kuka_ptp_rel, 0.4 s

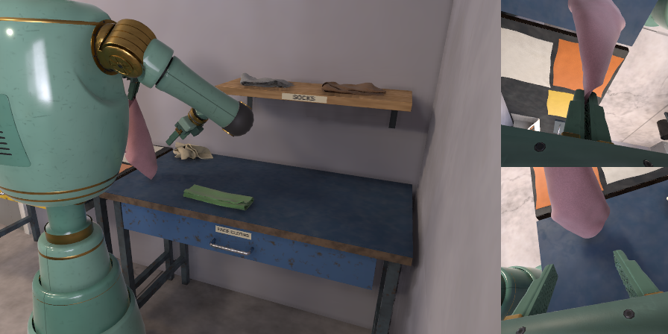R joints 43 42 -57 99 105 -67 -31, 441 -93 977, 6 70 -71, 100 -8 0, 72. L joints 109 11 -115 87 137 -111 18, 461 106 1111, -1 38 -92, -100 -2 0, 3. Torso joints 440. Base. Camera -701 -826 1390, 87 34 -36, 37 -93 2

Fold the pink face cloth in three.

L: GRIP(4.5)
